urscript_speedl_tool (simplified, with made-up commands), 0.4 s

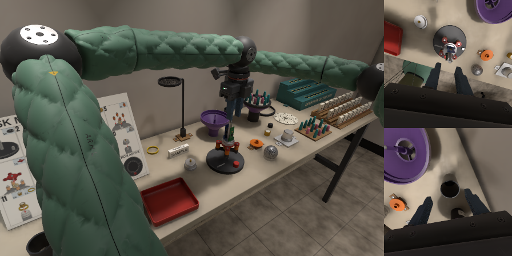R 205 471 980, 0 100 -1, -28 1 96, 70. L 156 369 677, 2 100 -3, 78 0 63, 31. Camera 587, 2 54 84, 100 -4 0

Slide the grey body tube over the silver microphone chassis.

right: speedl(in_tool([0.006, 0.008, 0.009, 0.01, -0.01, 0.06]), a=5)
right: rq_move(92)
left: speedl(in_tool([0.050, -0.219, 0.001, 0.00, 0.03, 0.00]), a=5)
left: rq_move(184)
